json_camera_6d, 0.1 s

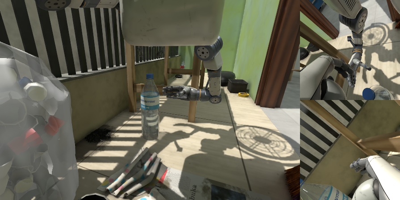R 102 -40 739, -93 14 -35, -37 -31 88, 96, tips 15 -13 123, 21 105 124, 4 106 125, -13 107 121, -27 101 104. L 0 -198 618, 0 95 32, -97 8 -24, 62, tips 15 -8 124, 24 -85 125, 6 -86 125, -10 -40 66, -22 -40 59. Camera 427, -1 -94 -33
{"right": {"position": [0.102, -0.040, 0.739], "rotation": [-0.011, -0.942, -0.336, -0.373, -0.308, 0.875], "gripper": 0.096, "thumb": [0.015, -0.013, 0.123], "index": [0.021, 0.105, 0.124], "middle": [0.004, 0.106, 0.125], "ring": [-0.013, 0.107, 0.121], "little": [-0.027, 0.101, 0.104]}, "left": {"position": [0.000, -0.198, 0.618], "rotation": [0.253, 0.311, -0.916, -0.968, 0.084, -0.238], "gripper": 0.062, "thumb": [0.015, -0.008, 0.124], "index": [0.024, -0.085, 0.125], "middle": [0.006, -0.086, 0.125], "ring": [-0.010, -0.040, 0.066], "little": [-0.022, -0.040, 0.059]}}

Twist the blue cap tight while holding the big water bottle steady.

{"done": true}
